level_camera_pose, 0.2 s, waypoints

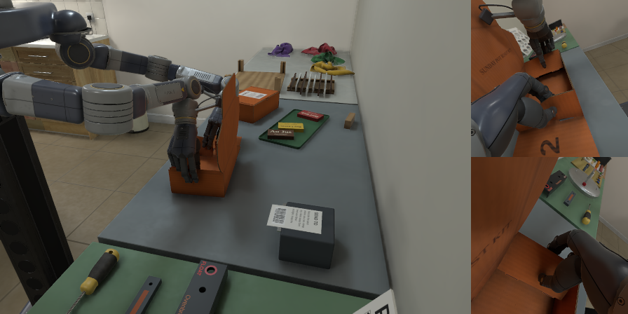R -117 475 771, 12 99 3, -14 4 -99, 35, tips 15 21 124, 24 72 125, 6 72 126, -10 40 66, -21 39 60. L -98 491 984, -30 89 -33, -2 34 94, 0, tips 16 -41 123, 26 -52 125, 7 -54 127, -10 -43 56, -22 -41 50. Base. Camera 539, 0 48 88, 100 1 0
R471619443512599503486504401035t500500500i500500500m500500500r500500500l500500500 L476623496470589467498534594000t500500500i500500500m500500500r500500500l500500500 B500500500

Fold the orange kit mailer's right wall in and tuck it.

R471619443512599501486502401032t500501500i500496500m500496500r500500498l501501499 L476624496469589467498534594000t503471485i494517492m497520488
